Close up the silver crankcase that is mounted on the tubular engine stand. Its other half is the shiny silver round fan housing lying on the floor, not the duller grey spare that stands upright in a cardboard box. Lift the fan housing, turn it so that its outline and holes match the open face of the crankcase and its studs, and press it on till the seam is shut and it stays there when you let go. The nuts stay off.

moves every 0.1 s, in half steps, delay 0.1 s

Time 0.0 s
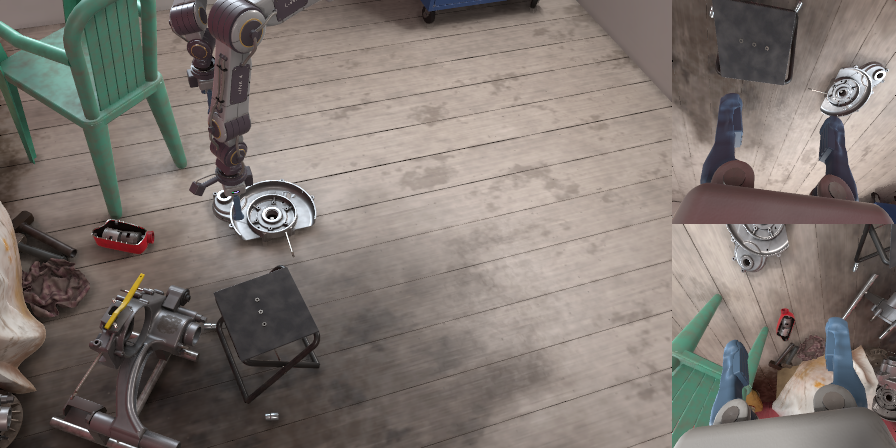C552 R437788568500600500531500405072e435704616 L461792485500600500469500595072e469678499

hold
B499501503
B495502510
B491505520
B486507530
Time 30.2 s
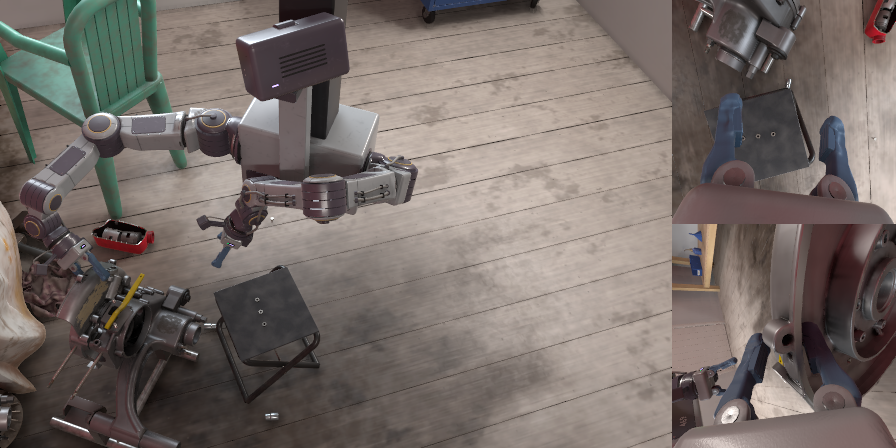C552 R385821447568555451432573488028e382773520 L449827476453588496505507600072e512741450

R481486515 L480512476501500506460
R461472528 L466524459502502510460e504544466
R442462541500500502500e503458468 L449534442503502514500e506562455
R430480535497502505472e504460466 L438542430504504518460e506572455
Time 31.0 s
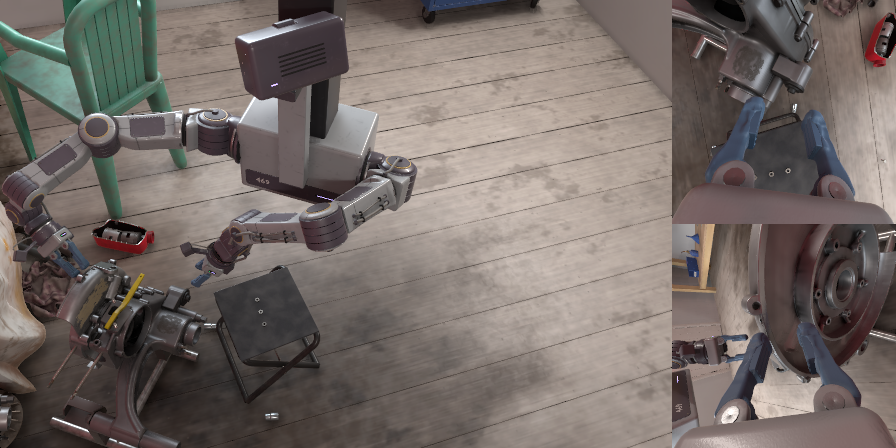C552 R372821453565556449430570488021e383768513 L436836461442582501507504600030e513756442

R490618474498504509500e514572464 L421542435505504532500
R497618472496506509500 L419536443506504534500
R508618473 L418530456509506537500
R517606475497506507500 L427520470508506533500
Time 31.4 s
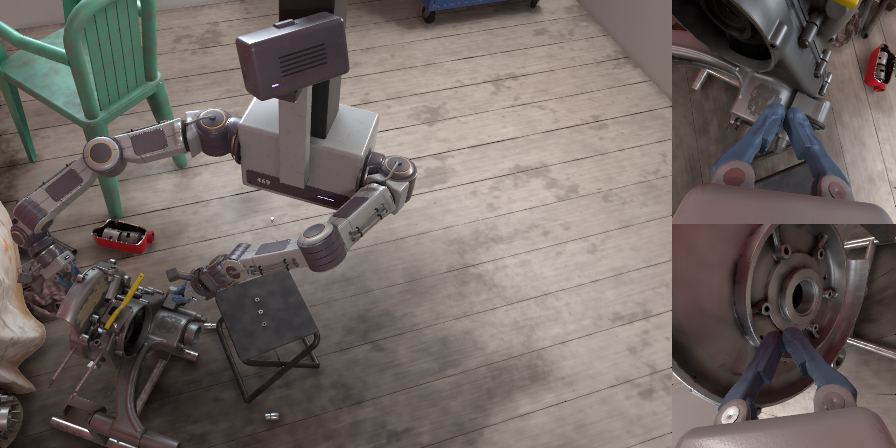C552 R370840449563558448427567487000e385779506 L423844450430571505509502600000e512771440

R520586481497504507500 L441512485506504525500
R523560484 L456506496
R522532489 L466502504500500508500e487534522
R522514491 L475500506e492528516
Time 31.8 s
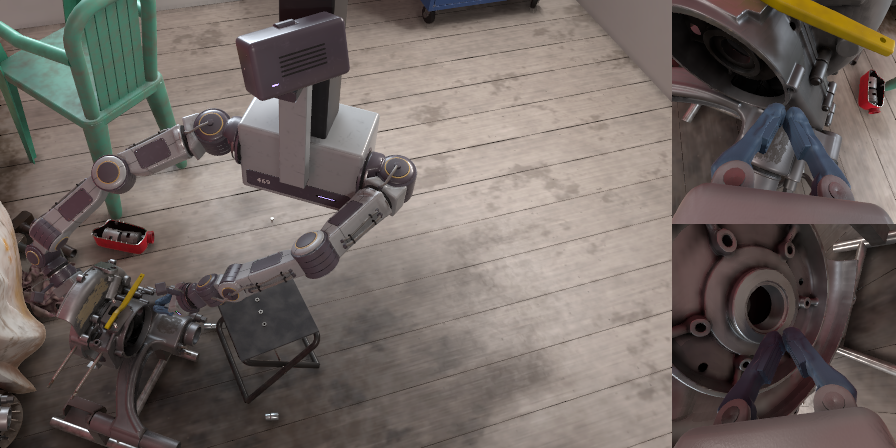C552 R373855445560559446425565488000e388789503 L412847446421560510512500599000e508782445

R522504491 L485500506e498522509
R520502491 L490498502e499514506
R522502489 L492498502e499512504
R524504488
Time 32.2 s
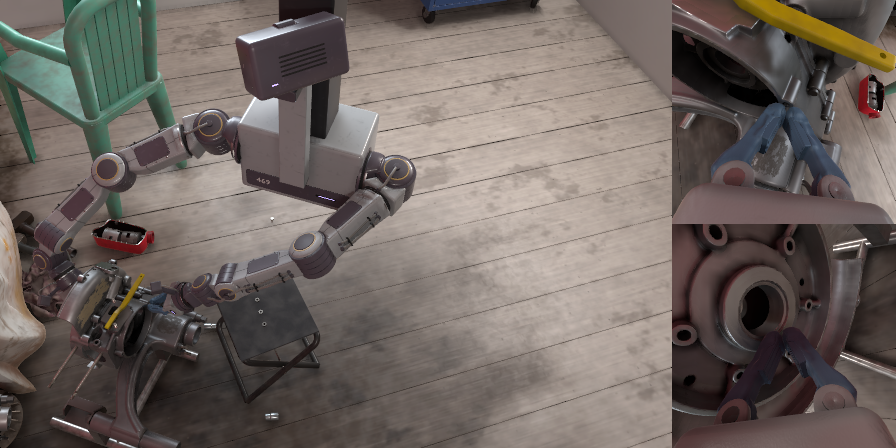C552 R376856444558560445424564489000e388789505 L410847447420559510512500599000e508786446

R527504485
hold
R529506485
R527506485
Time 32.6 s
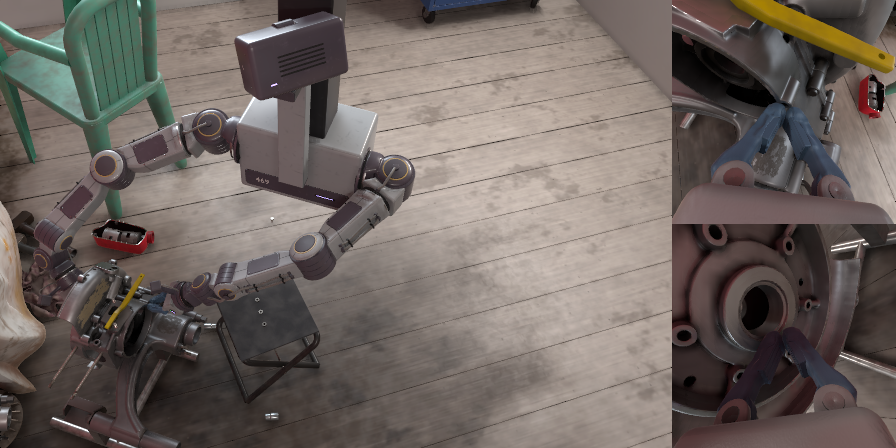C552 R376856444558560445423563489000e387789506 L409847448420559509512500599000e508786446

hold
hold
R530506480 L492498500
R534504478
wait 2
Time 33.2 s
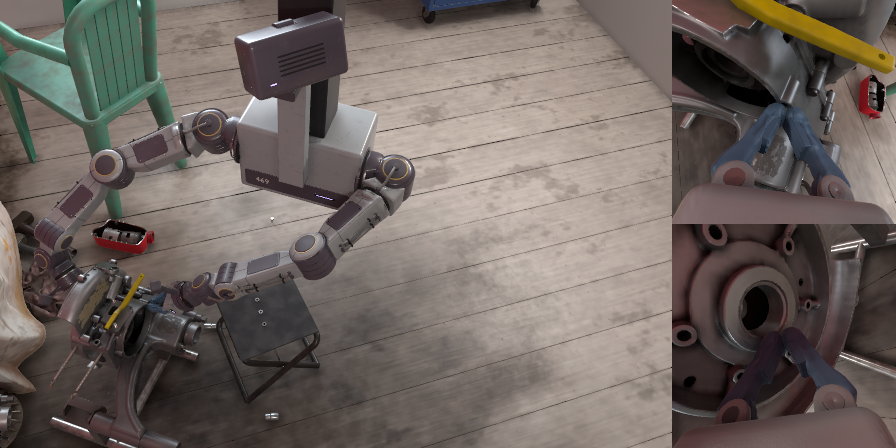C552 R376856444557561445423563490000e387789506 L409847448420559509511500599000e508786446

hold
R514504490 L505496497
R492498502499496496530 L523494492500500502540
R473474515501498496500 L549484490500500502540e541486457
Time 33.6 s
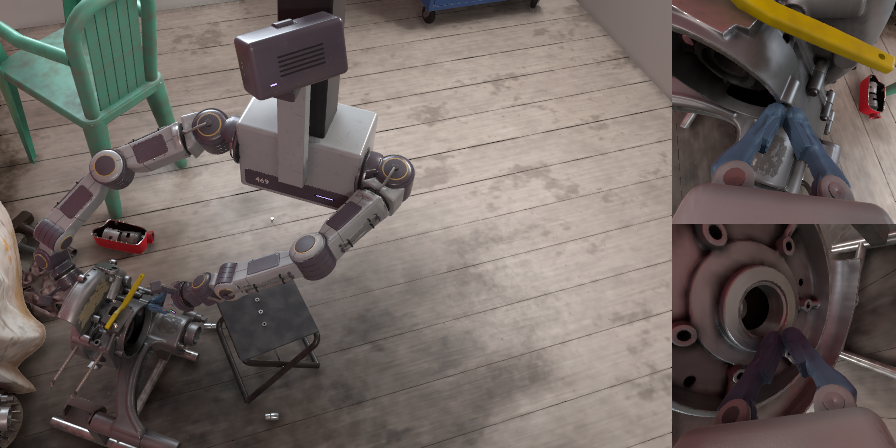C552 R376856444559560445424564488000e387789505 L410847447419559509511500599000e509786445

R457444527505498495500 L574478493500500500540
R459412534507498494500 L579464504500502500540
R470392536509498494500 L574454515502502500540
R485382532509498494500 L569446523502502500540
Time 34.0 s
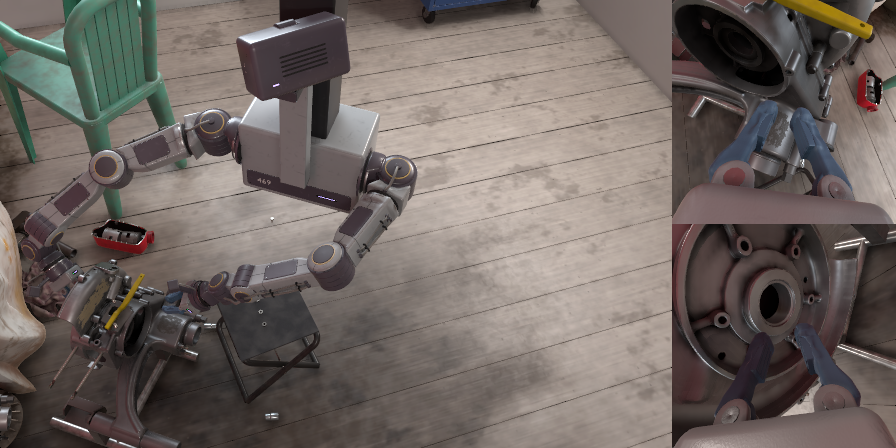C552 R371847447561560447426566489025e387785504 L421843447419559509511501599017e517783437

R503378528508498492500 L568446527502500500540
R516380523508498492500 L559450525500500500540
R527384518508498490500 L544460520500500500532
R543408506508496490500 L524474515
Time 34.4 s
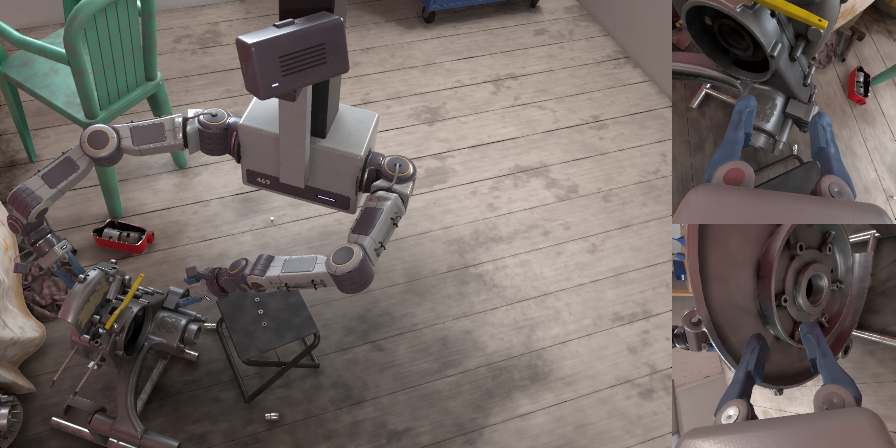C552 R371824452563560450428569492030e383769511 L432833451419559509511501599057e528773430

R554438493510496489500
R557478482
R552506477
R542522476501498498500
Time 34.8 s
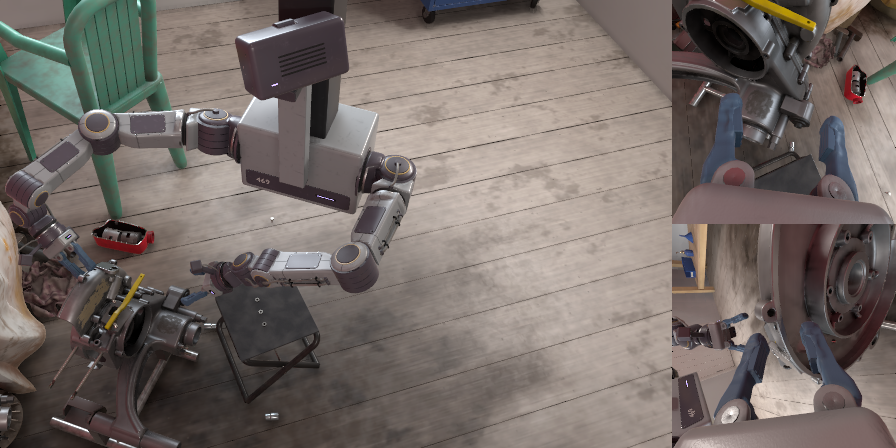C552 R378818451566559454431572494030e383766515 L433832452419559509511500599071e529772430

R534524480
R525520484 L500500500
R518516488
hold
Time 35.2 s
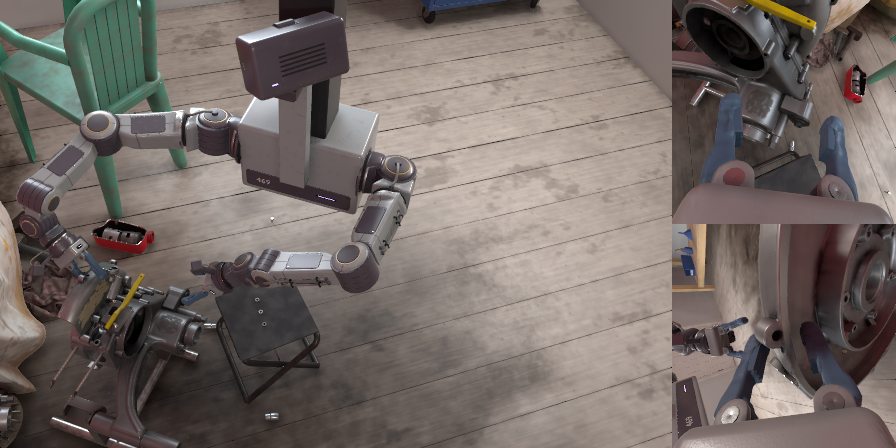C552 R384821447567559455432573494030e382769517 L434832452420559509511500599071e529772430

R505504497
hold
R500500500500500500470
hold
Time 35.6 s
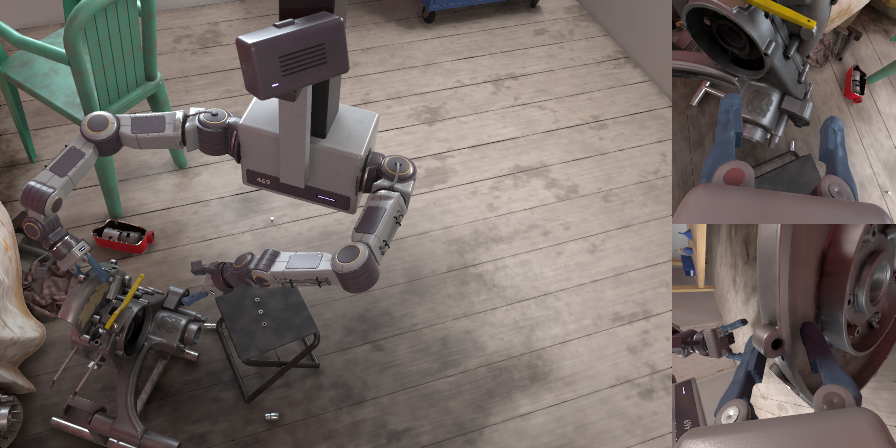C552 R385822447567559454432573494030e382770518 L434832452420559509511500599071e529772430

hold
hold
hold
hold
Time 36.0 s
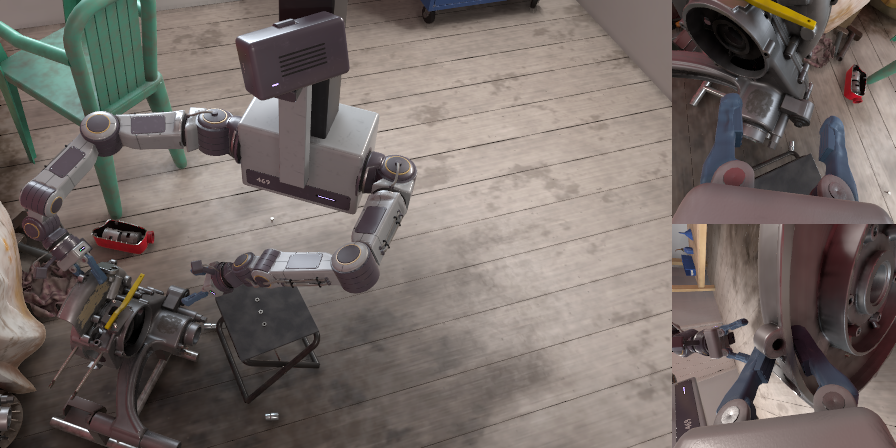C552 R385822447567559454432573494008e382770517 L434832452420559509511500599071e529772430

hold
hold
hold
R496502501
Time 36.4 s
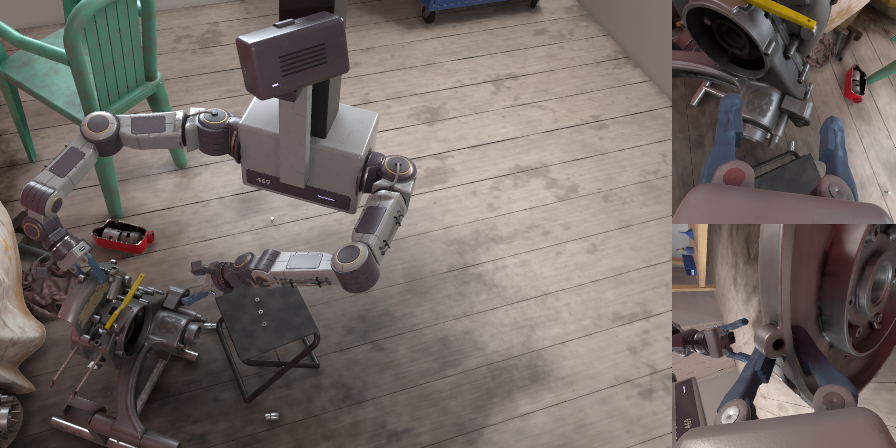C552 R385822447567558454432573493008e382770517 L434832452420559509511500599071e529772430

R494502501
R490502502
R488502503
hold
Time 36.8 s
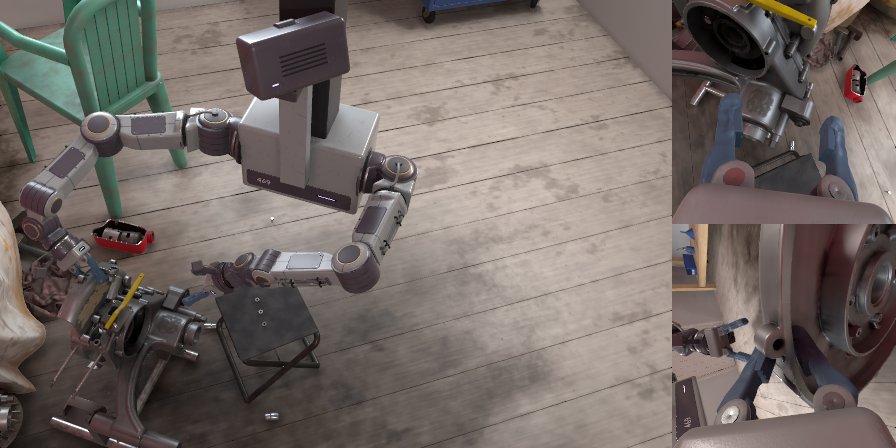C552 R385822447567558454432573493008e382770517 L434832452420559509511500599071e529772430

hold
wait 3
L492498502
L490498502e500506500
hold
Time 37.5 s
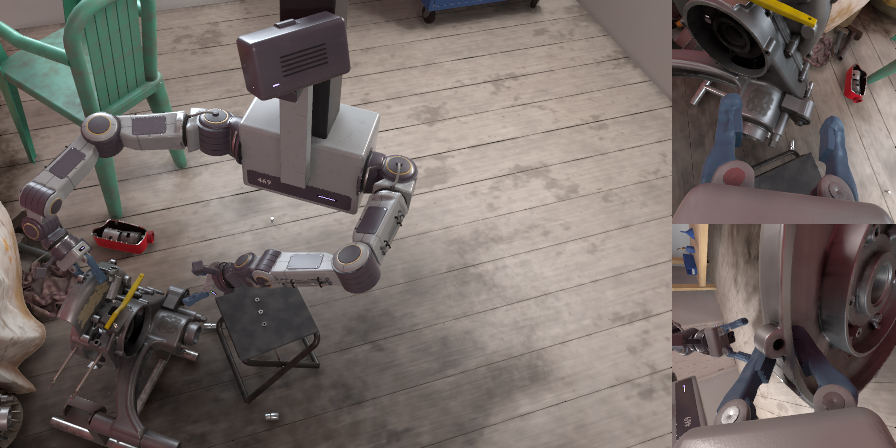C552 R385822447567558454432573493007e382770517 L434832452420559509511500599071e529772430

hold
hold
hold
R494502501
R498502500502502501525
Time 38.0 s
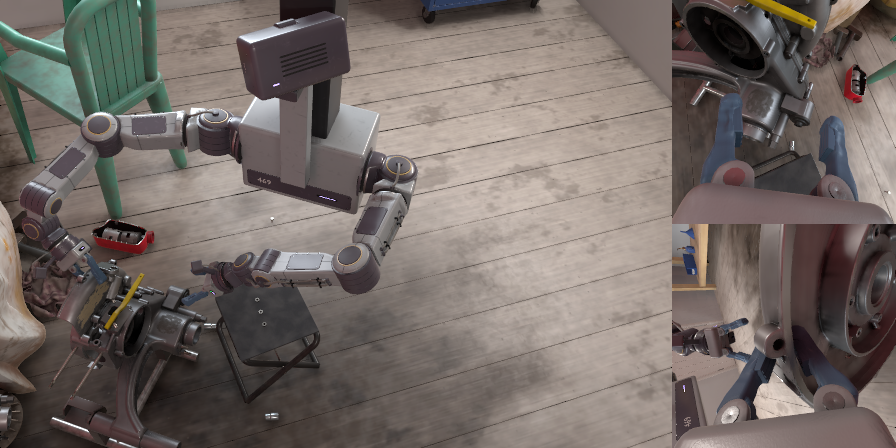C552 R385822447567558454432573493007e382770517 L434832452420559509511500599071e529772430

R500502500 L494500501
hold
hold
hold
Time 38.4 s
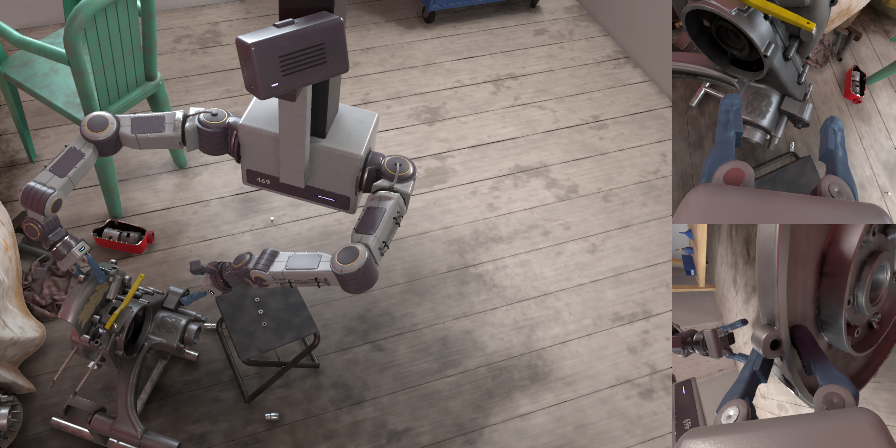C552 R385822447567559454432573494016e382770517 L433832452420559509511500599071e529772430

hold
hold
hold
R498498500
R486486510
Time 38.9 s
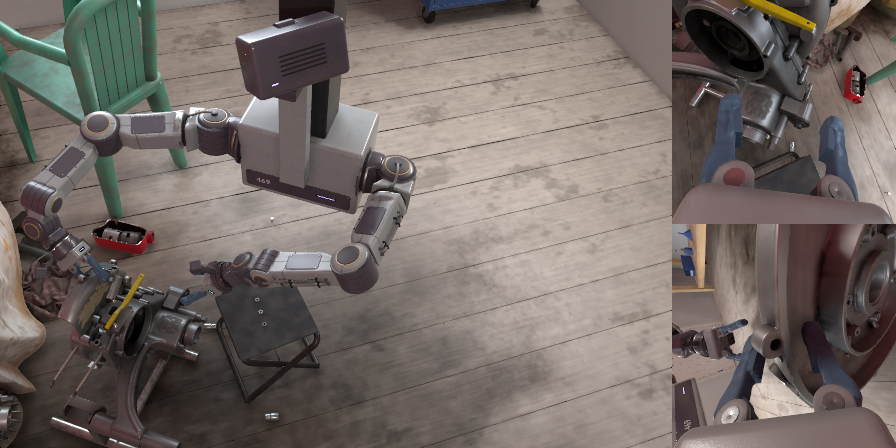C552 R385822447567559454432573494033e382770517 L433832452420559509511500599071e529772430

R470474521500500500539
R448458539
R429450556e508452463
R416450571e513444458
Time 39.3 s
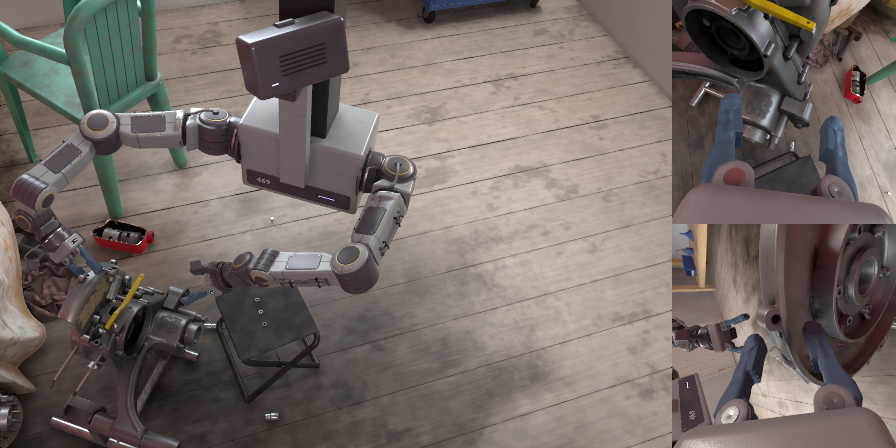C552 R379818451567559454432573494037e383768516 L433832452420559509511500599071e529773430

R410458581e512452464
R420470579
R436482569
R462492546
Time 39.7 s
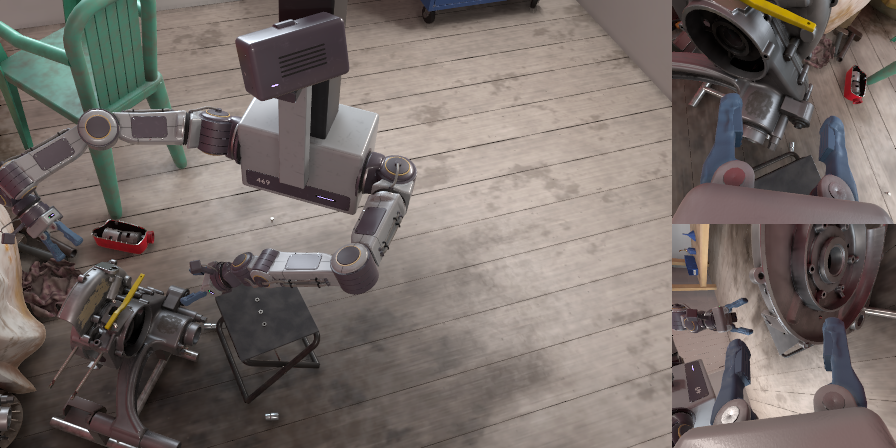C552 R365811463566559454432573495071e384760511 L433832452419559509511500599071e529773430

R481498525
hold
hold
hold
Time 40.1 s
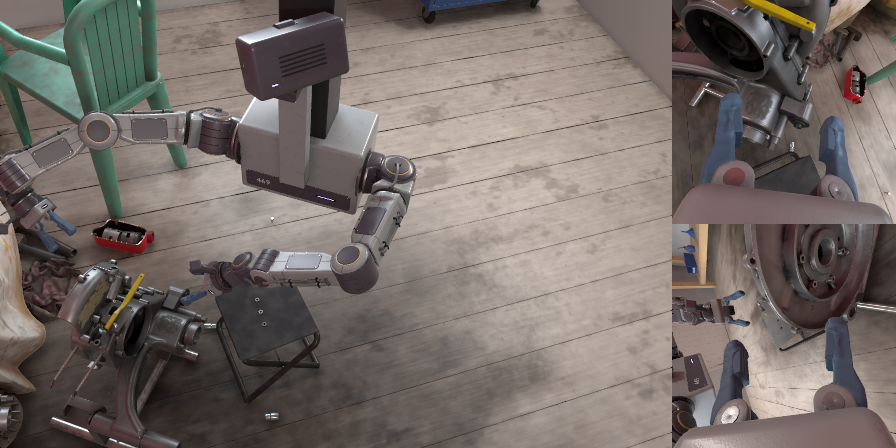C552 R362811468567559454432573494072e384760510 L433832452420559509511500599071e529773430

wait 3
R500502500
hold
R500502502
hold
hold
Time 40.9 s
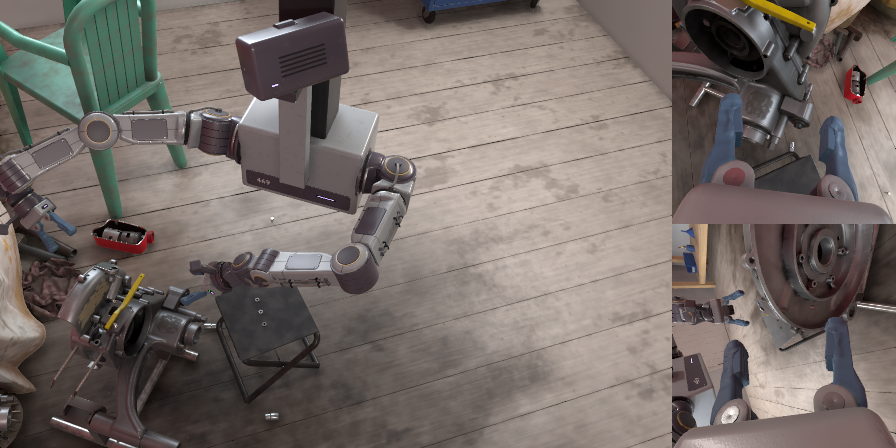C552 R362811468567559454432573494072e384760510 L433832452420559509511500599071e529773430

hold
hold
hold
hold
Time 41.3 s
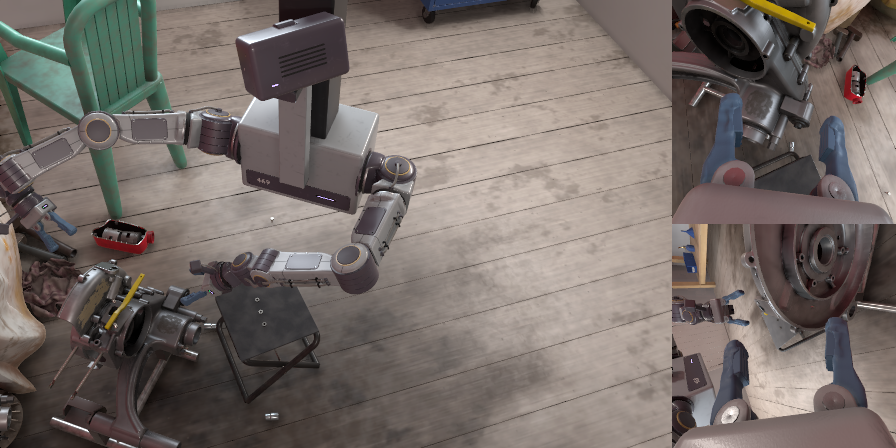C552 R362811468567559454432573494072e384760511 L433832452420559509511500599071e529773430

hold
hold
hold
hold
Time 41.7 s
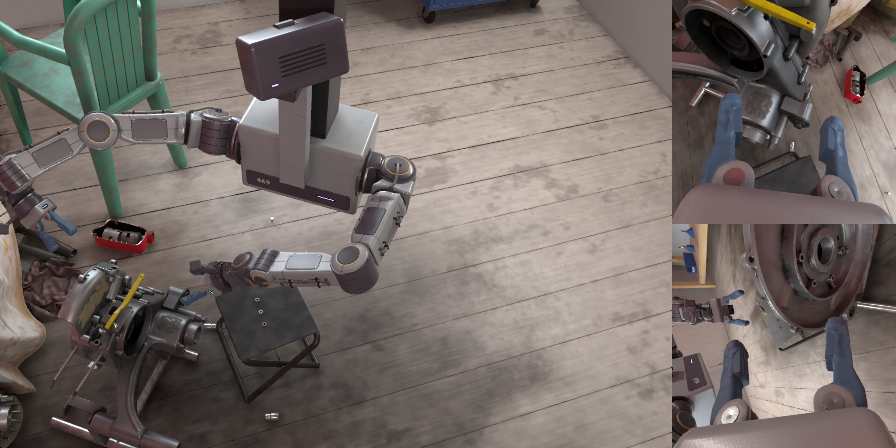C552 R362811468567559454432573494072e384760511 L433832452420559509511500599071e529773430

done
